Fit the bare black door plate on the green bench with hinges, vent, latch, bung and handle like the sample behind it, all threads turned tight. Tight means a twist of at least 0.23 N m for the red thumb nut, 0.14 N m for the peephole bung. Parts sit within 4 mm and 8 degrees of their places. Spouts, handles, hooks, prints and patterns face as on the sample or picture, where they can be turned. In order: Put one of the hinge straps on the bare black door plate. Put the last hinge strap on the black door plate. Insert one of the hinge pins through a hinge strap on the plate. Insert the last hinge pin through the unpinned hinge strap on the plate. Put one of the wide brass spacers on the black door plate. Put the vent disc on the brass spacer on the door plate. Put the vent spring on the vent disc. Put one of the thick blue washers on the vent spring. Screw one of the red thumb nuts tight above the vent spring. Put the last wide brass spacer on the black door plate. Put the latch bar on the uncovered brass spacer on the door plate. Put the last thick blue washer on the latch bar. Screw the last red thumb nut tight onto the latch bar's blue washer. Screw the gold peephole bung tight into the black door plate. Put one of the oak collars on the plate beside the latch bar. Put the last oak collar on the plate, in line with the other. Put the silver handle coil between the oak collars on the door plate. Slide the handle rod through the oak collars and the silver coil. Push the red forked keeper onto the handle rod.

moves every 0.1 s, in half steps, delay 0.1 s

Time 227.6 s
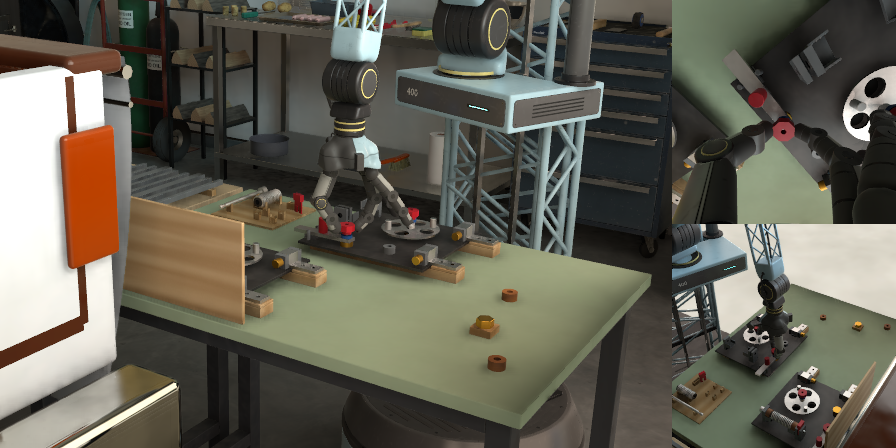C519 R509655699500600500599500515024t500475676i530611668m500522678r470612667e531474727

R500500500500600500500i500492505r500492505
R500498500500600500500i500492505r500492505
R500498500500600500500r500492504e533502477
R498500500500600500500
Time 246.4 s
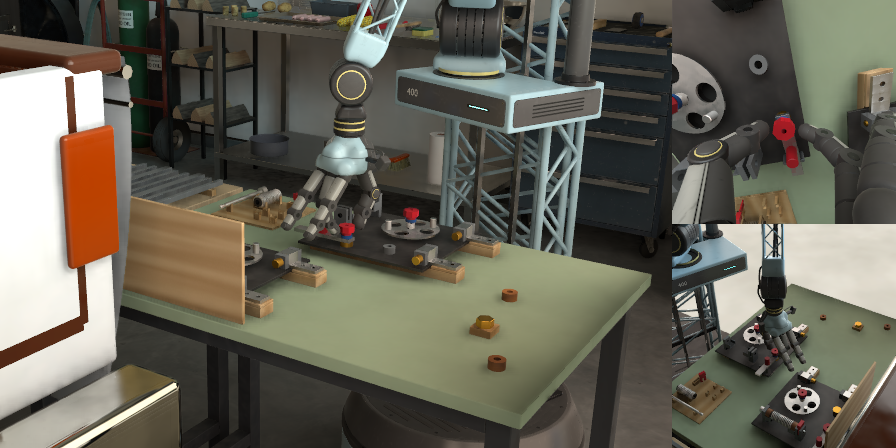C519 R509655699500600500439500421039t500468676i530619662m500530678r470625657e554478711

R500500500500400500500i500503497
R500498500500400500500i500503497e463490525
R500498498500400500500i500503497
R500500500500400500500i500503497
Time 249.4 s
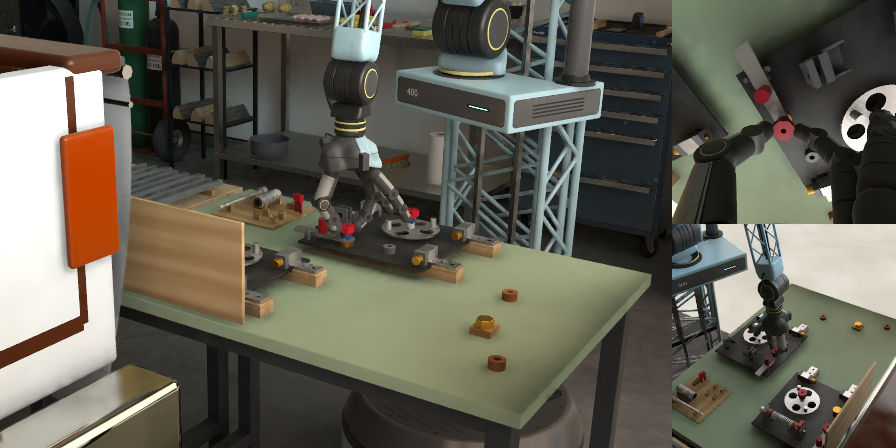C519 R509654699500600500594500535024t500475675i530612667m500522677r470613666e529474728

R500498500500598500500r500492505
R498498500500600500500r500492505e533500477
R498498500500600500500r500492505
R500498500500600500500
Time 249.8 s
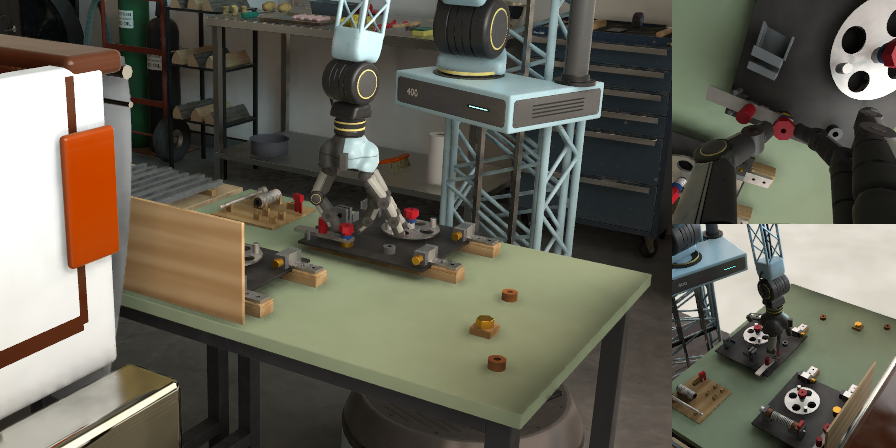C519 R509655699500600500592500462024t500475675i530603674m500522677r470604672e535474724

R500498500500600500500
R500498500500600500500e539504473
R500498502500600500500
R500500502502600500500
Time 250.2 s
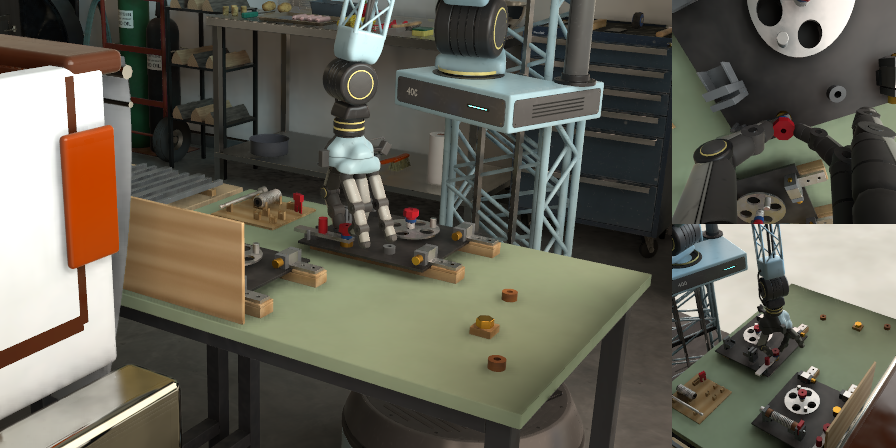C519 R509655699500600499540499408024t500475675i530602674m500522677r470599675e542475719

R500500502502600500500
R500498500500600500500
R500498502500600500500e545512473
R500500502500600500500
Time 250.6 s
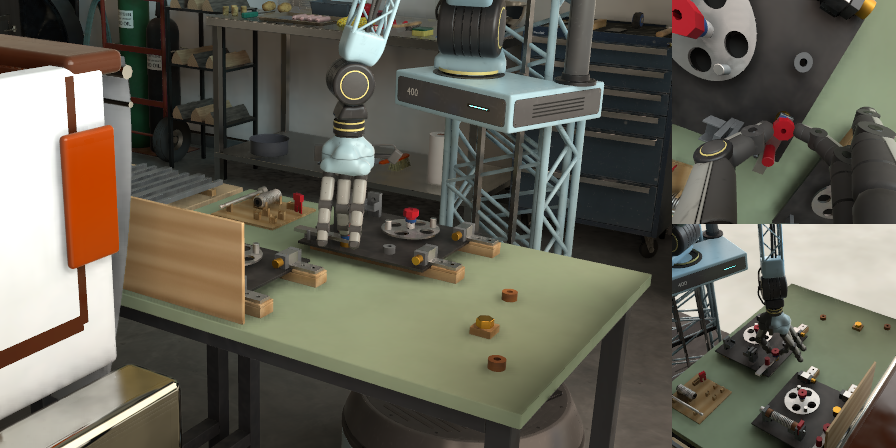C519 R509655699500600500465500406024t500475675i530602674m500522678r470599675e550478713

R500500500500598500500
R500498502500596500500e549518467
R500498502502594500500
R500500500502592500500
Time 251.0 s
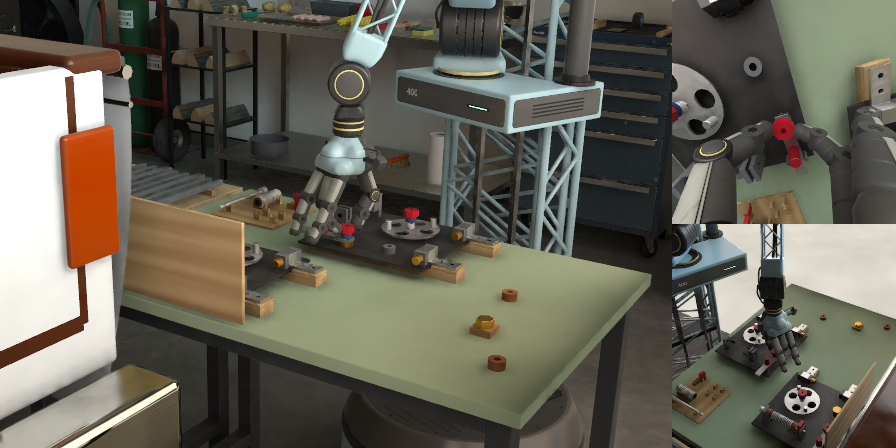C519 R509655699500600499410500456024t500475675i530602674m500522678r470599675e561481706

R500498500500584500500
R500498500500572500500e532516483
R500500500500550500500
R500498500500522500500
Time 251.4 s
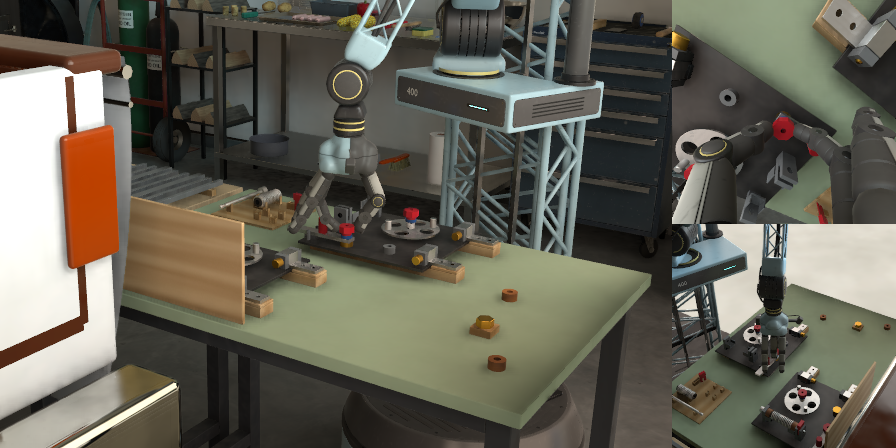C519 R509655699500600500401500513024t500475675i530602674m500522677r470599675e567485702

hold
hold
Rt500508498i500505497m500488496
Rt500503499i500502499m500496499
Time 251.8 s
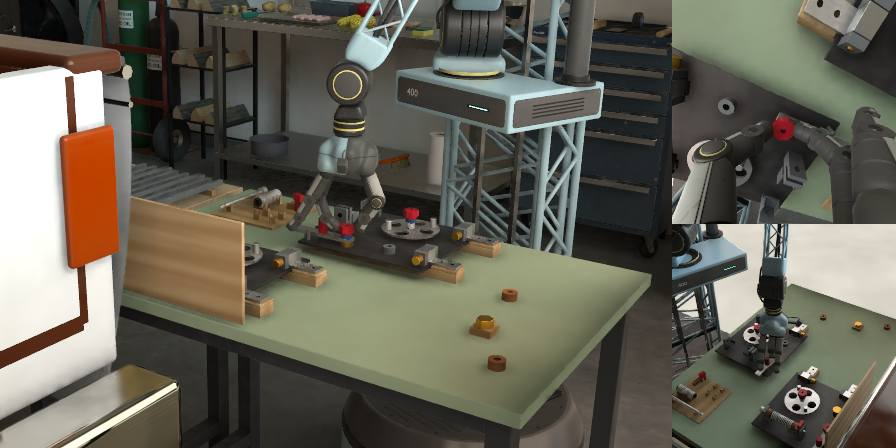C519 R509655699500600500402500519024t500475675i530602674m500522677r470599675e567485702

Rt500499500i500501500m500501500
hold
Rt500499500
Rt500499500i500498501m500501500
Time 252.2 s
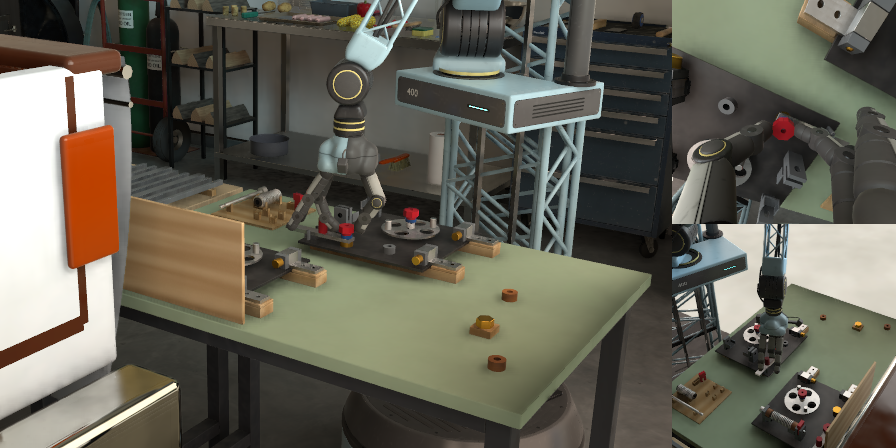C519 R509654699500600500402500518028t500473676i530602674m500524678r470599675e567485702

Rt500497500i500503499m500504500r500505497
Rt500494500i500510494m500507500r500511493
Rt500495500i500516489r500517489
Rt500497500i500511492m500503500r500515490
R500500500500496500500i500507495r500514490
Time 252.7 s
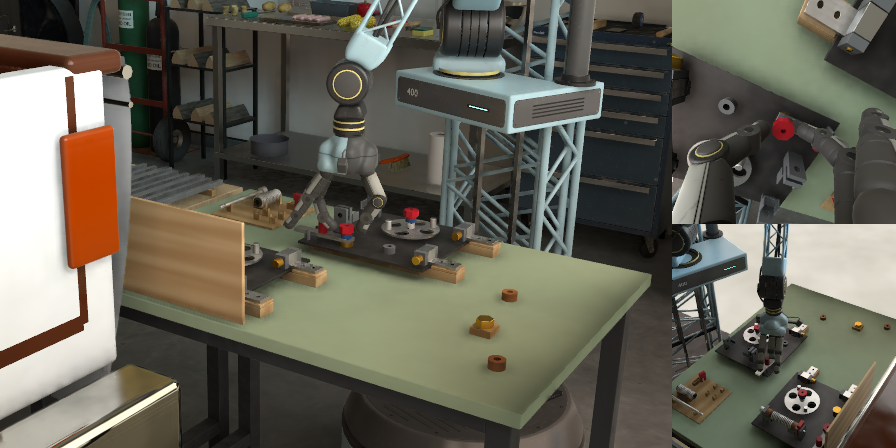C519 R509654699500600500402500518039t500468676i530612667m500530678r470612667e567485702

R500500500500474500500i500506495r500509492
R500500500500448500500i500507494r500506495e482490512
R498500502500428500500i500507494r500505496
R500500500500416500500i500505495e463482521
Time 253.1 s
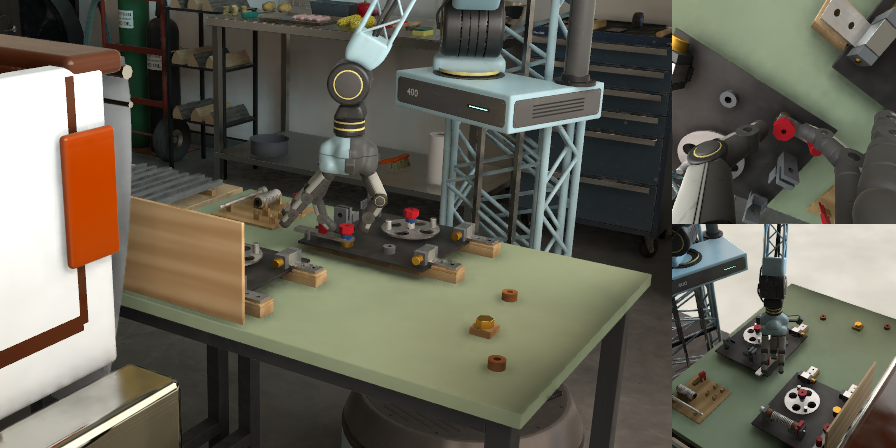C519 R509655699500600500400500491039t500467676i530621661m500530678r470621661e563483705

R498500500500408500500r500502498
R500498500500404500500r500501499e459482527
R500498500500404500500
R500500500500402500500e457486529
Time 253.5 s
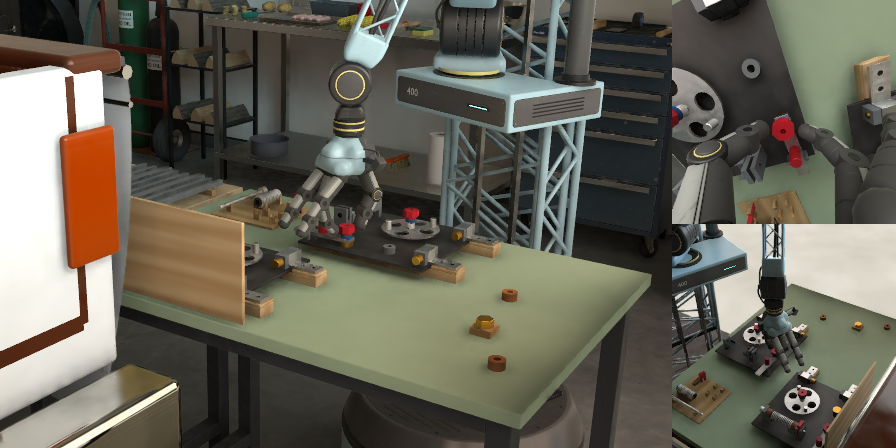C519 R509655699500600500430500428039t500467676i530624657m500530678r470624657e554479711

R500500500500400500500
R500500500500400500500e459488529
R500500500500400498500
R500500500500400498500
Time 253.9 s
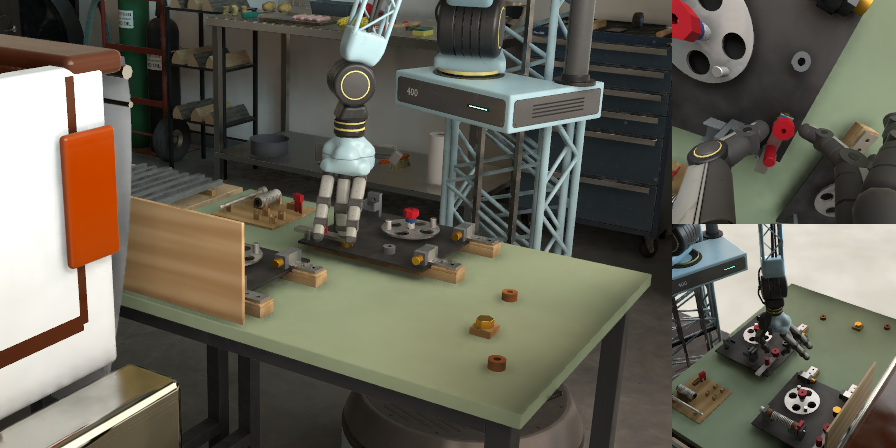C519 R509655699500600500499500400039t500467676i530624657m500530678r470625657e545476717

R500500500500400500500e465492525
R502498500500400500500
R502498500500400500500
R500500500498402500500e469496521
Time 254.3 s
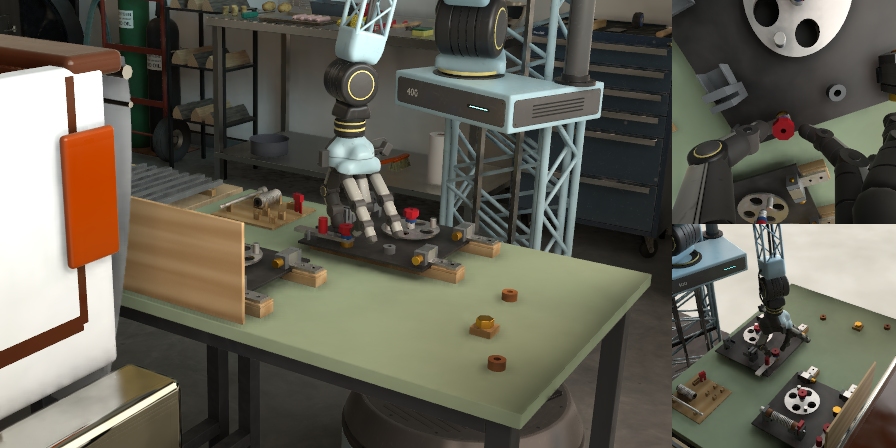C519 R509654699500600500569500428039t500467676i530624657m500530678r470625657e537475722

R500500502498402500500
R498500502500400500500
R498500502500400500500
R500500500500402500500
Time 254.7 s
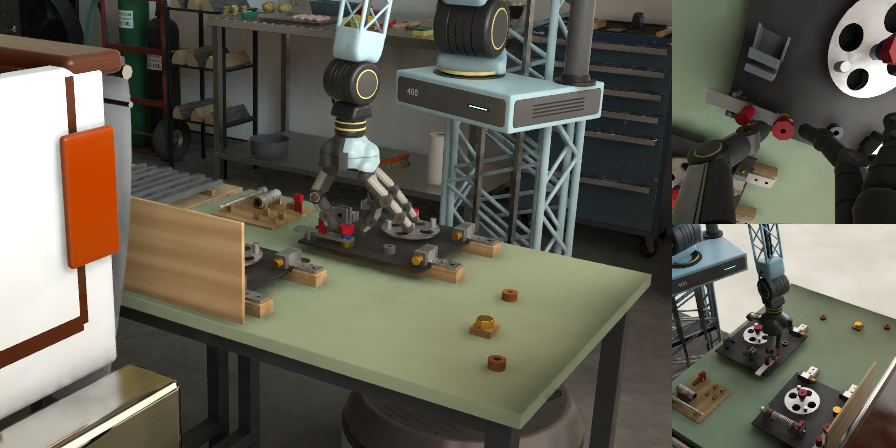C519 R509655699500600500600500497039t500468676i530624657m500530678r470625657e531474727

R502500500500414500500
R500500500500430500500
R500500502500456500500
hold
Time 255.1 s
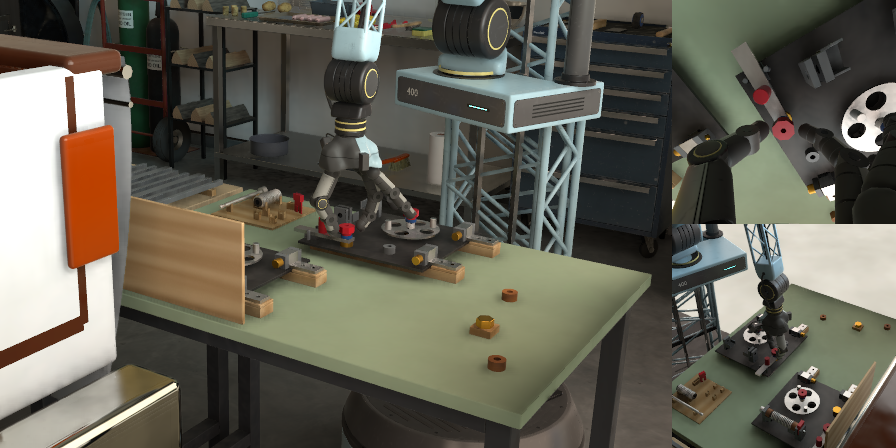C519 R509655699500600500584500554039t500468676i530624657m500530678r470625657e526474730

hold
hold
Rt500503500m500496500
R500500500500500500500t500507500m500493500
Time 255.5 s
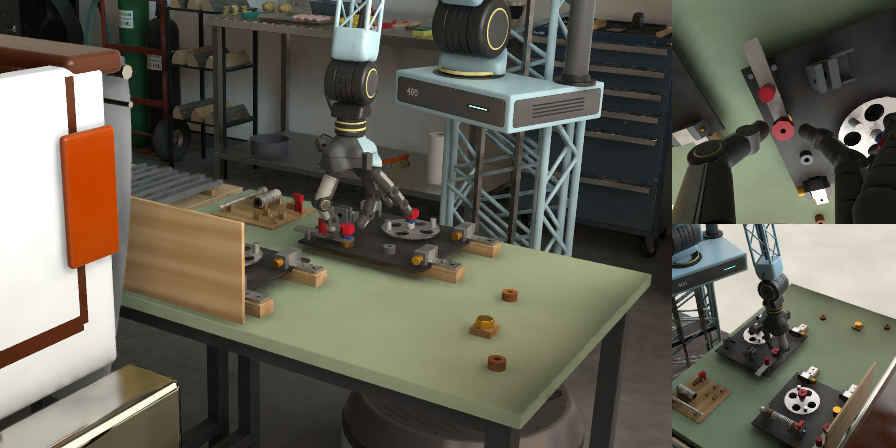C519 R509655699500600500582500557038t500468676i530624657m500529678r470625657e526474730

Rt500510500m500490500
Rt500504499i500499501m500494498r500499501
Rt500511497i500496504m500483494r500495505
Rt500518493i500494505m500472487r500493506
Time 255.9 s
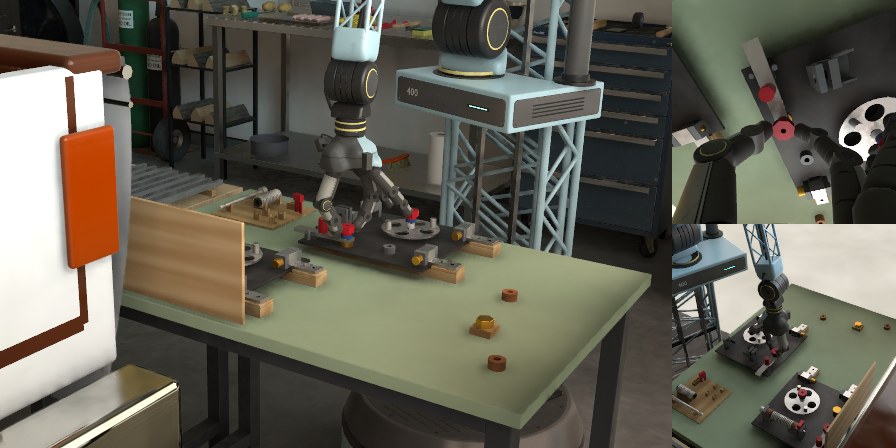C519 R509655699500600500582500557025t500474675i530623658m500522677r470624658e526474730

R500498500t500522491i500492506m500468485r500492507
Rt500523491i500492506m500467485r500491507
R500498500500518500500i500492506r500493505
R500498500500542500500i500492505r500494504
